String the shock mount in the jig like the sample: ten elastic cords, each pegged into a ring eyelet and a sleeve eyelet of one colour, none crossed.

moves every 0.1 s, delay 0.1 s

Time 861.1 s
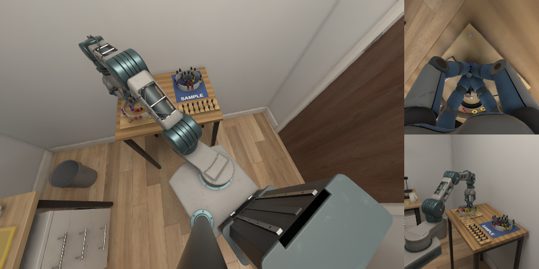C563 R389647388500600498598501520005t500483656i511500656m500506651r489500656e442570343

R499515501
R499512500
hold
R499512501500500499500
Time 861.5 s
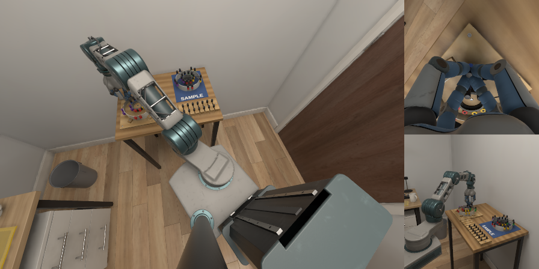C563 R389648388499600498598501520005t500483656i511500656m500507651r489500656e442570343

hold
hold
R499506501t500528481i461500467r540500466
R499501501t500522487i470500478m500480486r531500477
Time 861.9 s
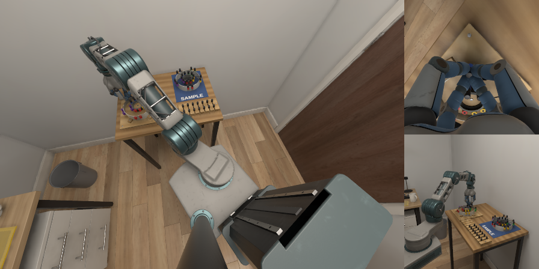C563 R389648388499600499598501520005t500483656i511500656m500507651r489500657e442570343

R498500500t500509496i490500493m500498499r510500493
R496500500t500499500i506500500m500511505r494500500
R495500499t500498501i509500501m500513506r491500501
Ri509500502m500513506r491500501
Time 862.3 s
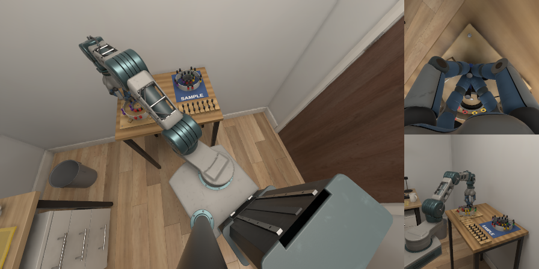C563 R389648388500600498598500520011t500482657i514500656m500512654r485500657e442570342

Ri505500502m500506503
R500499500r499500500
Ri499500500
Rm500500499
R501498500t500494500i505500500m500505499r495500500
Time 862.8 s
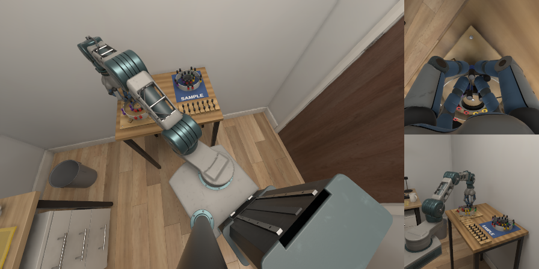C563 R388647388500600498598500520021t500481657i520500658m500520658r480500657e442571342

R506486499500496500500t500482500i518500500m500517500r483500500
R514474498500491500500t500482500i518500500m500517500r483500500
R531480495500483500500m500513500
R546493492499476500500t500496500r494500500
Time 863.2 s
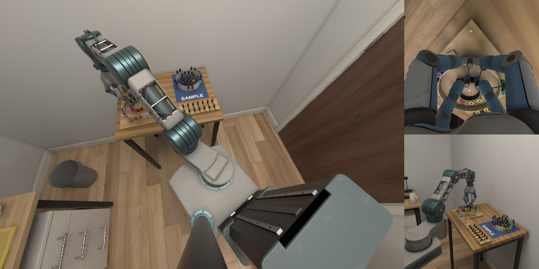C563 R395640387500600499594500534055t500462658i536500658m500536658r464500657e448564340

R553500491499472499500
R554502491500471499500e539474490
R553503491499471499500e539478490
R555502492499471499500
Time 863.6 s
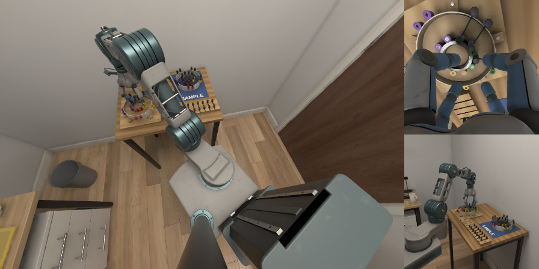C563 R415641383501600499575500566058t500462658i538500658m500539658r462500657e460554336

R554502490499471499500
R553502490499471499500
R553502491499471499500
R553502491500471499500
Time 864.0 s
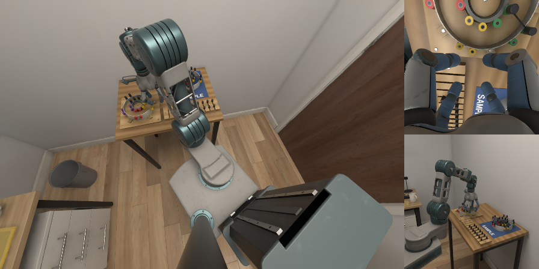C563 R441642379502600499536500593058t500462658i538500658m500539658r462500657e481546328

R553502491500471499500
R553502491499472499500
R549506492499473499500
R542511493499476499500
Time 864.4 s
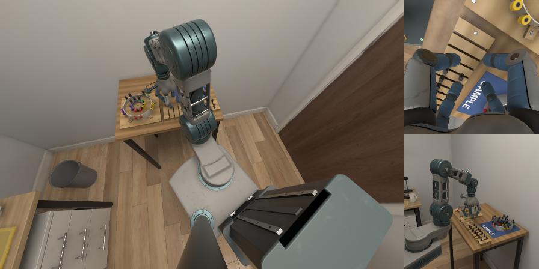C563 R461643376502600501499499600058t500462658i538500658m500539658r462500657e493544323

R530517495500483499500
R518520497500491499500
R507514498500496499500
hold
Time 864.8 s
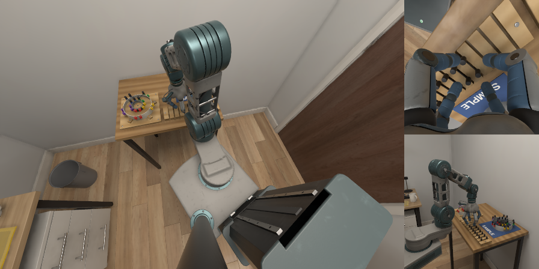C563 R473650374503600501477500597058t500462658i538500658m500539658r461500657e500543321

hold
R500500500
hold
R501505501
R502509501
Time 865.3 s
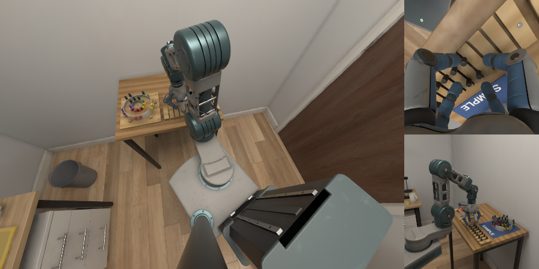C563 R473650374503600501477500597058t500462658i538500658m500539658r461500657e500543322

R501511501
R500510500
R500506500
R500502500
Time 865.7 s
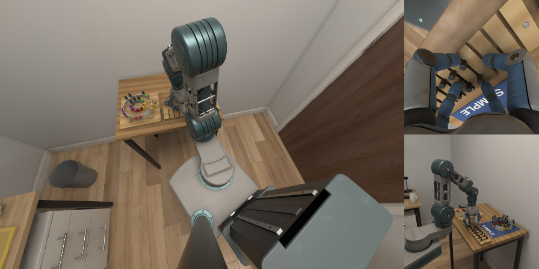C563 R473655374503600501477500597058t500462658i538500658m500539658r461500657e498544325

hold
Rt500505500i494500500m500495500r505500500
hold
Rt500505500m500495500r505500500
Rt500505500i494500500m500495500r505500500
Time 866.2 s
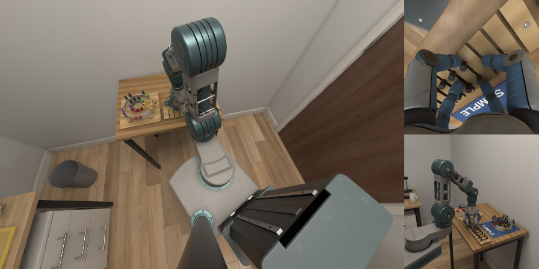C563 R473655374503600501477500597050t500466658i534500658m500535658r465500657e498544325

Rt500505500i495500500m500495500r505500500
Rt500505500i494500500m500495500r505500500
Rt500505500i494500500m500495500r505500500
Rt500505500i495500500m500495500r505500500
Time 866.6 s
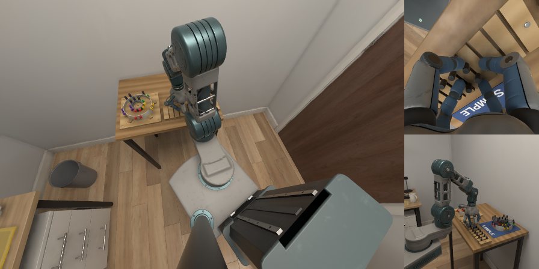C563 R473655374503600501477500597039t500472658i528500658m500529658r471500657e498544325

Rt500506500i494500500m500495500r505500500
Rt500506500i494500500m500495500r505500500
Rt500506500i494500500m500495500r505500500
Rt500506500i494500500m500495500r505500500
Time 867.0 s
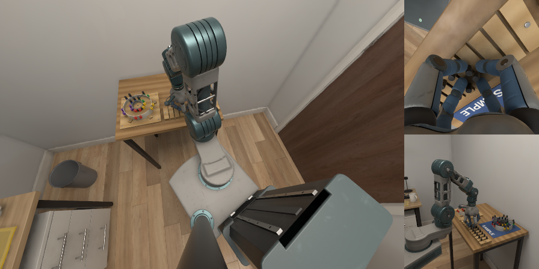C563 R473655374503600501477500597027t500478658i522500658m500524658r476500657e498544325

Rt500506500i494500500m500494500r505500500
Rt500501500i494500500m500499500r505500500
Rt500500499i494500500m500499499r505500500
Ri494500500r505500500
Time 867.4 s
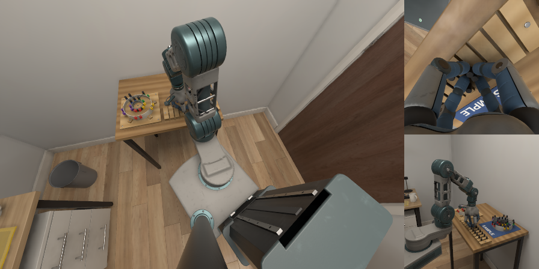C563 R473655374503600501477500597022t500482659i514500658m500523659r483500657e498544325

Ri499500499r505500500
Rt500502499i498500499m500497499r501500500
Rt500506497i491500495m500491496r506500496
Rt500509496i485500493m500486494r511500494
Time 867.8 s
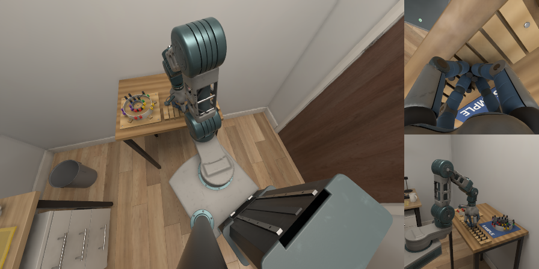C563 R473655374503600501477500597022t500481658i513500658m500522658r485500658e498544325

Rt500509496i486500493r512500494
Rr511500494
hold
hold
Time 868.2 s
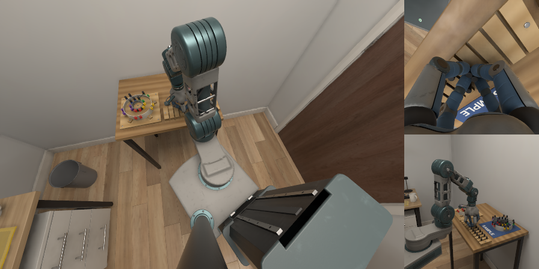C563 R473655374503600501477500597019t500482657i511500658m500521658r486500657e498544325

R501486500t500513493i479500487m500480489r518500489
R499471500500502500500t500520489i469500479m500470482r528500481
R493462500500509500500t500523486i466500474m500466478r532500477
R483461500499516499500t500526484i463500470m500463474r535500473
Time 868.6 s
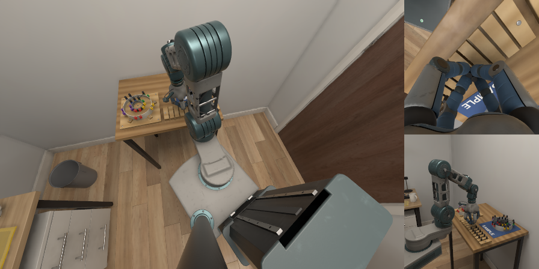C563 R473647374503600501480499598018t500483657i510500657m500520657r487500657e500543321

R469470500499520499500t500528482i460500466m500460471r538500469
R457483500500521499500t500529480i459500464m500458468r540500467
R450494500500521499500
R448499500500520499500t500529481
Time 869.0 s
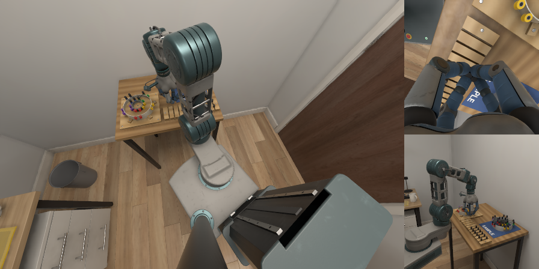C563 R456636374505600499513500599017t500483657i510500657m500519657r488500656e491544320

R448500499500520500500
R449500499500520500500
R449500500500520500500
R449500500500520500500
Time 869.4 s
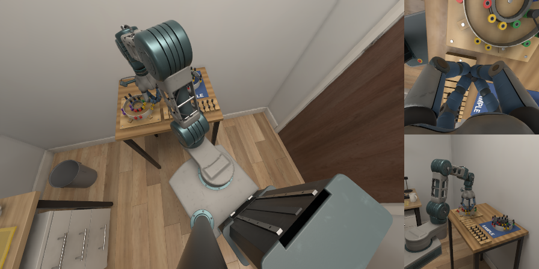C563 R433636374505600497542500591017t500483657i510500657m500519657r488500656e475546326

R449500500500521500500
R449500499500521500500
R450500499501520500500
R452501500501519501500
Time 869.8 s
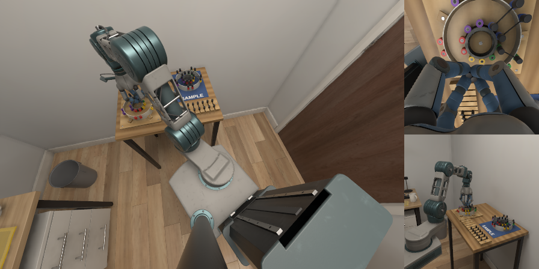C563 R414636373505600495565500576017t500483657i510500657m500519657r488500656e463550329

R457504500500517501500
R465508500500515500500
R479514500500511500500
R491518500500506501500
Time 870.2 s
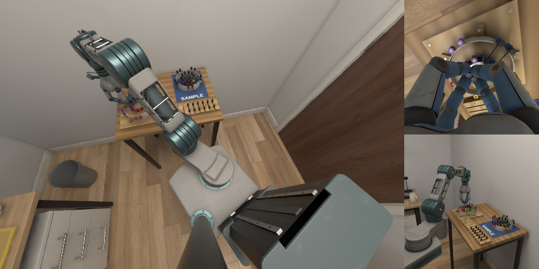C563 R396640373505600494582499557017t500483657i510500657m500519657r488500656e448559333

R498512501500503501500
Rt500525485i464499472m500465476r534499474
R500500500t500521488i469499477m500470481r529499479
Ri469499477r529499479
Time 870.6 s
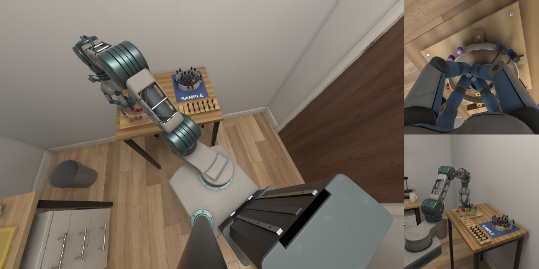C563 R395643373504600494584500555017t500483657i510500657m500519657r487500656e447560333

Ri469499477r529499479
Ri469499477r530499479
Ri469499477r530498479
R501502501i469498477r530498479
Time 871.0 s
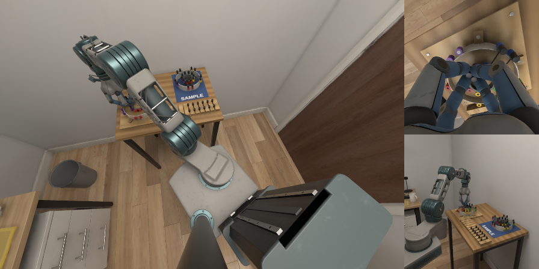C563 R395643373504600494583500555017t500483657i510500657m500519657r487500656e448560333

R501504501i469498477r529498479
R501505501i469498477r530498479
R500504501i469498477r530498479
R500505500i469498477r530498479
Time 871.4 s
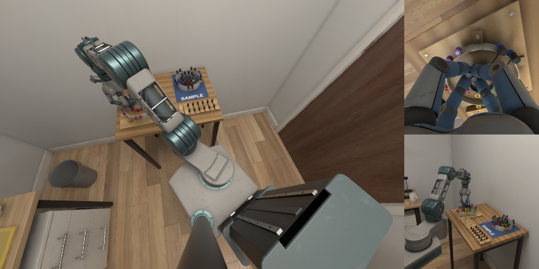C563 R396645373504600494583500555017t500483657i510500657m500519657r487500656e447560334

R500506500i469498477r530498479
Rt500523487i467498475m500468479r532498477
Rt500526484i464498471m500464475r535498473
Rt500528482i460498466m500461471r538498468
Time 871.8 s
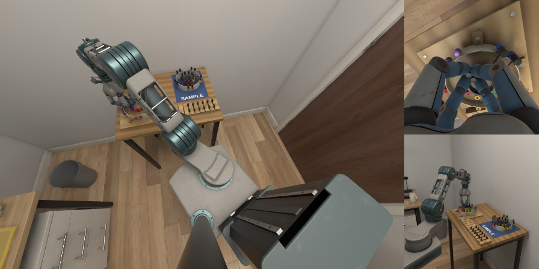C563 R396646374504600494583500555017t500483657i510500657m500519657r487500656e447561334

Rt500529480i459498464m500459469r540498466
Ri459498464r540498466
R500503500t500529481i460498464r540498466
R500506500i460498464r540498466
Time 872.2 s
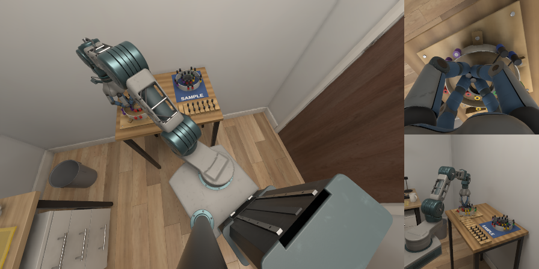C563 R395646374504600494583500555017t500483657i509500657m500519657r487500656e447561334

R501508500i459500464m500459468
R501509499500500500500
R501510499
R500511500
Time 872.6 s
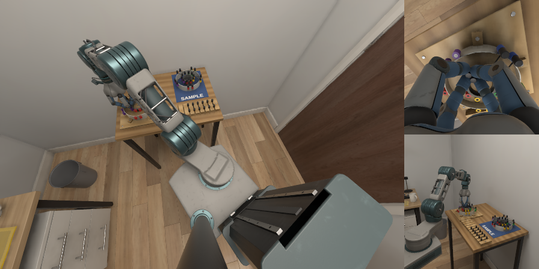C563 R395647374503600495584500555017t500483657i509500657m500519656r487500656e447561334

hold
hold
hold
R501505499t500525485i465500472m500464475r535500474
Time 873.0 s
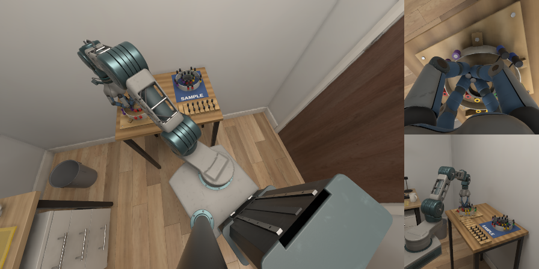C563 R395647374503600495583500555017t500483657i509500657m500519656r487500656e446561334

R501501499t500520489i472500480m500472482r528500481
R501500500t500515493i480500487m500479489r520500488
Rt500511495i485500491m500485493r515500492
Rt500509496i488500493m500488494r512500493
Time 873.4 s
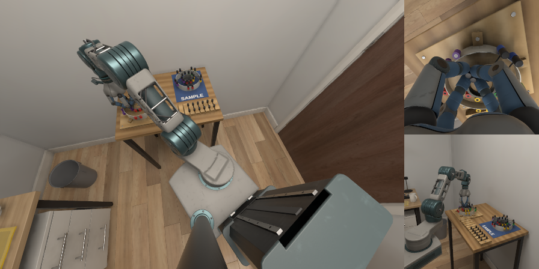C563 R396647374504600495583500555018t500482657i510500657m500519657r486500657e447561334

Rt500508497i490500495m500490496r510500495
Rt500507497i491500495m500491496r509500495
R500500500t500506498i493500497m500493497r507500497
R500498500r506500497
R500496500t500505498i495500497m500495498r505500498
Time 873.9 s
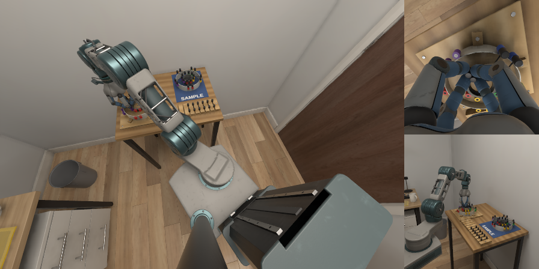C563 R396647374504600494583500555019t500482658i510500657m500520657r486500657e447561334

R500494500i495500497r505500498
R501493500
R501493500t500505498
R500494500
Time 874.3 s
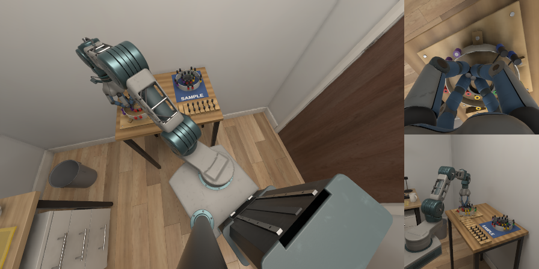C563 R396645373504600494583500555020t500481658i511500658m500520658r485500658e447560334

hold
Rm500499499
Rm500501500
hold
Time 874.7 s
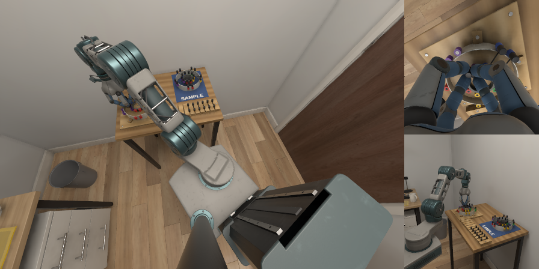C563 R396644374504600494583500555016t500482658i511500657m500516656r485500658e448560334

Rt500508496i489500494m500496498r510500494
Rt500514493i480500488m500484492r520500489
R500501500t500521488i470500479m500475484r529500480
R500502500t500521488i469500478m500478487r530500480
